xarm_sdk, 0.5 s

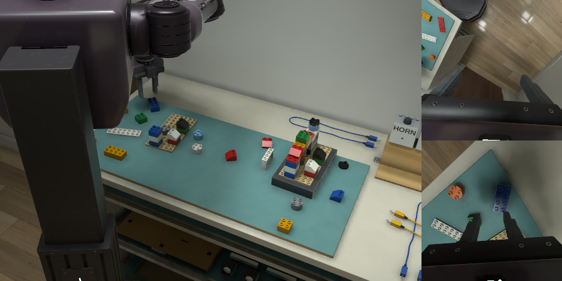R 545 -130 93, -1 0 -100, 48 -87 -1, 42. L 433 353 455, 0 0 -100, 0 100 0, 110. Base. Camera -922 -262 991, 80 -5 -60, -5 -100 1
right.set_servo_cartesian([544.6, -129.6, 92.7, -179.7, 0.2, 29.0])
right.set_gripper_position(328)
left.set_servo_cartesian([432.9, 353.2, 455.2, -180.0, -0.1, 180.0])
left.set_gripper_position(850)
base.move(0.0, 0.0, 0.0)

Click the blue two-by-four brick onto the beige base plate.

right.set_servo_cartesian([572.1, -146.0, 55.6, -180.1, 0.0, 14.0])
left.set_servo_cartesian([432.7, 353.3, 455.2, -180.0, 0.0, 180.0])
base.move(-0.1, 0.0, 0.0)
